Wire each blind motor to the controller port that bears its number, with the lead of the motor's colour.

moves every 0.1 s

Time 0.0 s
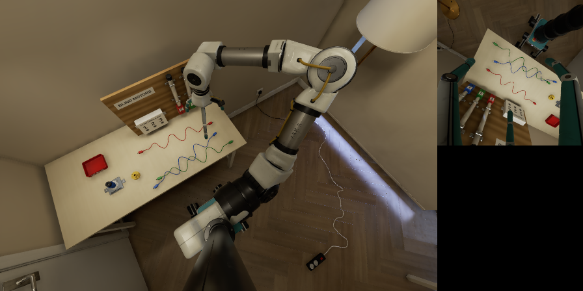C568 R484677355500600500417500445175t500404700i583548700m417548700e568584334

R500499498
R499503502t500506500i495497500m505497500e503507507
R498508508t500512500i490494500m510494500e502515515
R496517518t500512500i490494500m510494500e499519521
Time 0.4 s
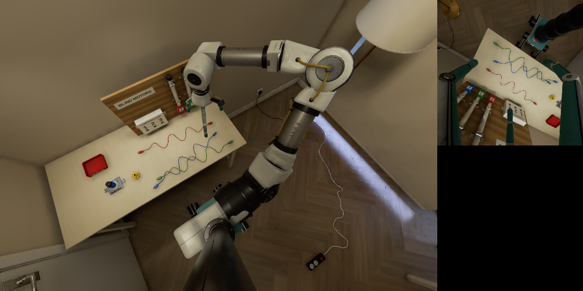C568 R483679357500600500417500445161t500413700i575543700m425543700e568586336

R494524526t500511500i491495500m509495500e494519522
R493529531t500511500i490495500m510495500e490517521
R493530532t500511500i490495500m509495500e488516520
R493527528t500511500i491495500m509495500
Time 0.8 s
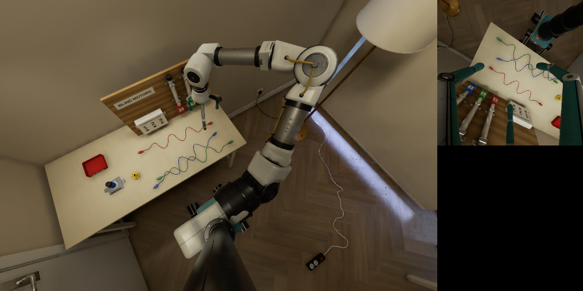C568 R481689368500600499417500445133t500428700i563537700m436537700e564591343

R495522522t500511500i491494500m509494500
R497513514t500511500i491494500m509494500
R498506506t500511500i490494500m510494500
Rt500511500i490494500m510495500
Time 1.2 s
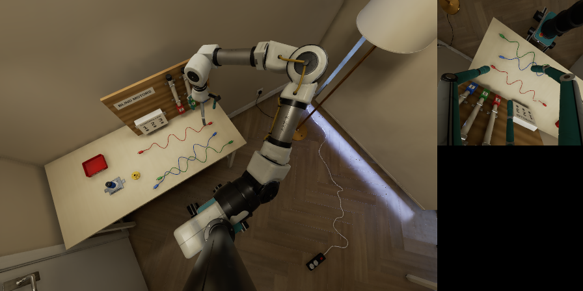C568 R480694373500600500417500445105t500442700i551530700m448530700e561594346

Rt500511500i490494500m510495500
Rt500511500i490494500m510494500
Rt500512500i490494500m510494500
Rt500512500i490494500m510494500
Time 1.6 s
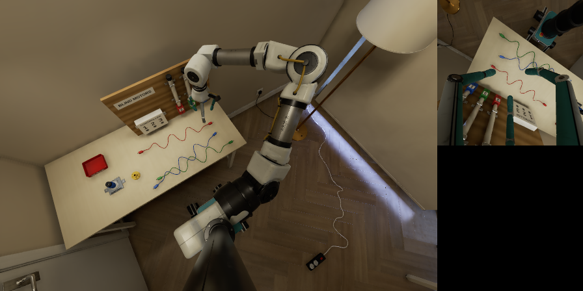C568 R480694373500600500417500445076t500457700i539522700m461523700e561594346

R500498498t500512500i489494500m510494500
R499497497t500505500i495498500m505497500
R499497496t500504500i495498500m505497500
Rt500504499i496498499m504498499
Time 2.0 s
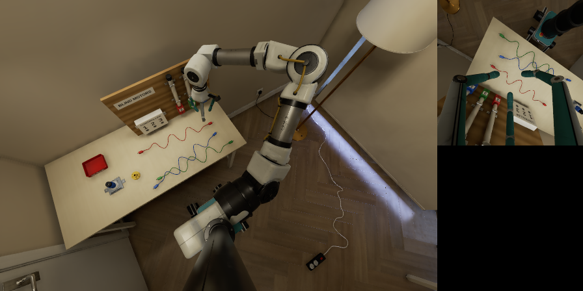C568 R480694373500600500417500445058t500466700i531518700m469518700e561594346

Rt500510498i489493498m511494498
Rt500499500i499499500m501499500
Rt500497501
Rt500495501
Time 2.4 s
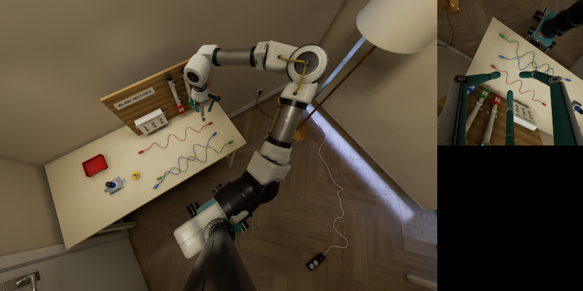C568 R480694372500600500417500445052t500467700i528516699m472516699e561594346

hold
R501498499
R503498501501501500500
R506496504501502501500
R510495507501503501500
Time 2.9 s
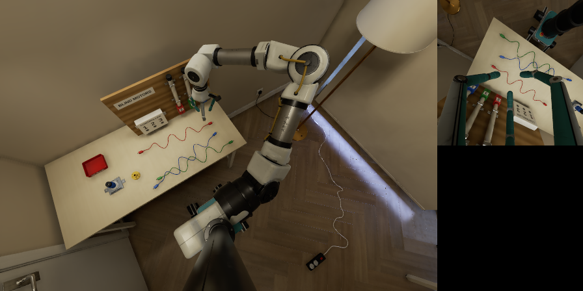C568 R481693373500600500416500446053t500467700i528516700m471516700e562594345

R515494510501504501500
R520493513501505502500
R524492516501506502500
R529491517501506503500e530508491
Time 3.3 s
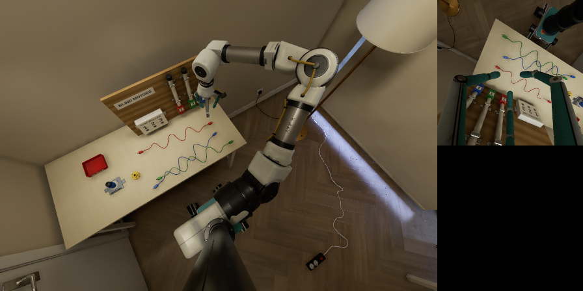C568 R487691378497600501413498450053t500467700i528516700m471516700e569595344

R533492518501507503500e532509489
R536493519501508504500e535511487
R539494519500509505500e538516487
R541496518500509505500e540520487
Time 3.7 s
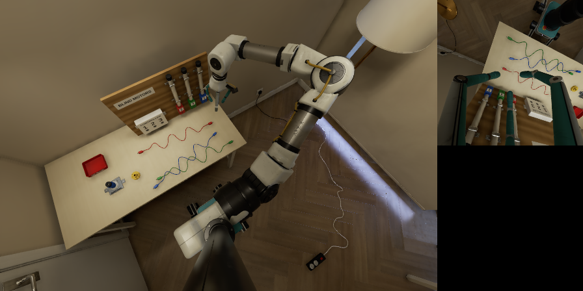C568 R499689385493600502409494458053t500467700i528516700m471516700e580598339

R543499516499509506500e541524486
R543504513499509506500
R542508511498509507500
R539513509497508508500e539539488
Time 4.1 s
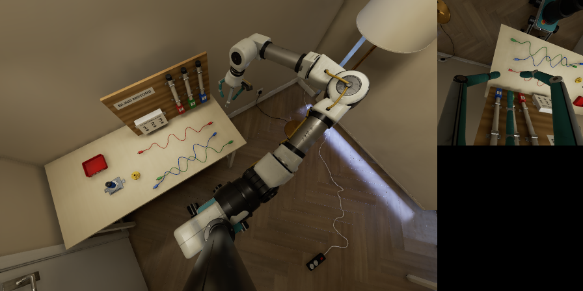C568 R513690390485599502406486468053t500467700i528516700m471516700e594607334

R535518506495507508500
R530524503494505509500
R523529500494504509500
R514534497493502510500e524559497
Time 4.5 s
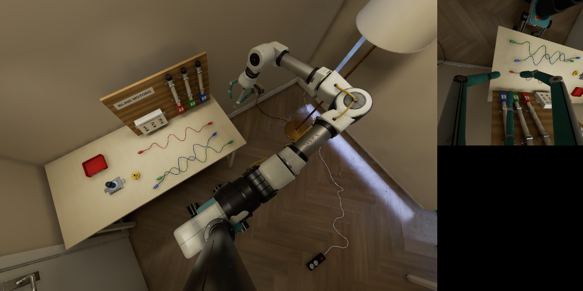C568 R523698392474596497406474476053t500467700i528516700m471516700e605623331

R504537494493500510500e517561501
R493540491492498511500e511566505
R481541490492495511500e502564510
R470541487492492511500e494565515
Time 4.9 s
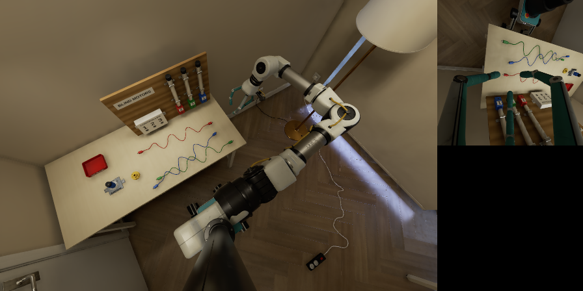C568 R521711390461591488411460478053t500467700i528516700m471516700e609644332

R459539484492490510500e485561520
R449536482493488510500e478558522
R438531479494485509500e468553528
R429528475495481508500e459550532
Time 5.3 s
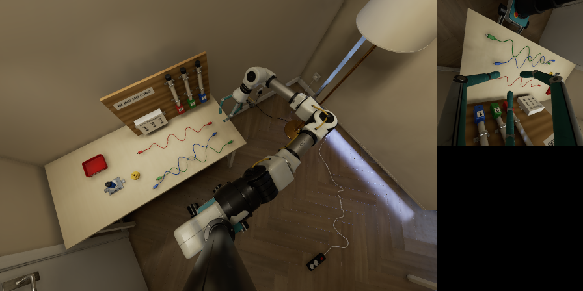C568 R505723383453585474420447471053t500467700i528516700m471516700e602664339

R426521474497480507500e453541533
R424515471498478506500e447532534
R423510469500477504500e442523535
R425505467502475502500e437514535
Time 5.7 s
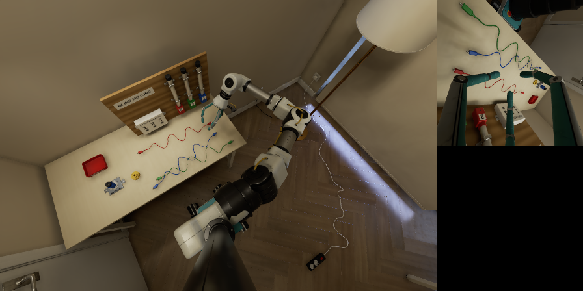C568 R480730373456580460434440454053t500467700i528516700m471516700e585677351

R430502467504475499500e434505534
R442499471506474495500e432496531
R456497477507473490500e430486529
R468495485508473486500e430479525
